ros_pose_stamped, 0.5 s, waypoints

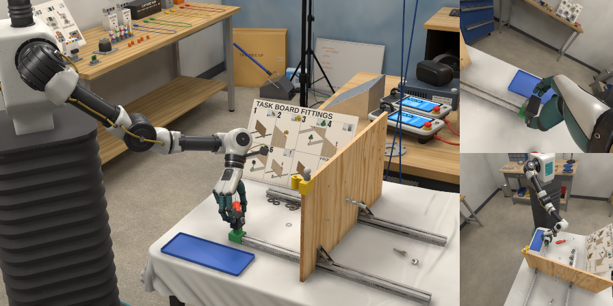R 492 -350 849, 12 -21 -97, -82 -57 2, 55, tips 15 12 124, 24 82 125, 6 82 125, -10 41 63, -22 39 57. Base. Camera -103 -1890 1853, 32 84 -44, 93 -37 -3
pose: {position: {x: 0.4917, y: -0.3499, z: 0.8487}, orientation: {x: 0.879, y: -0.461, z: 0.102, w: 0.063}}
gripper: {position: 0.0547}
thumb: {thumb_x: 0.0149, thumb_y: 0.0120, thumb_z: 0.1241}
index: {index_x: 0.0236, index_y: 0.0817, index_z: 0.1254}
middle: {middle_x: 0.0063, middle_y: 0.0816, middle_z: 0.1254}
ring: {ring_x: -0.0097, ring_y: 0.0409, ring_z: 0.0634}
little: {little_x: -0.0217, little_y: 0.0395, little_z: 0.0571}
base: {forward: 0.0000, left: 0.0000, turn_left: 0.000}

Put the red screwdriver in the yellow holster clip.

pose: {position: {x: 0.4916, y: -0.3500, z: 0.8851}, orientation: {x: 0.879, y: -0.461, z: 0.102, w: 0.063}}
gripper: {position: 0.0546}
thumb: {thumb_x: 0.0150, thumb_y: 0.0124, thumb_z: 0.1241}
index: {index_x: 0.0236, index_y: 0.0815, index_z: 0.1254}
middle: {middle_x: 0.0063, middle_y: 0.0817, middle_z: 0.1257}
ring: {ring_x: -0.0097, ring_y: 0.0399, ring_z: 0.0660}
little: {little_x: -0.0217, little_y: 0.0395, little_z: 0.0591}
base: {forward: 0.0000, left: -0.0001, turn_left: 0.000}
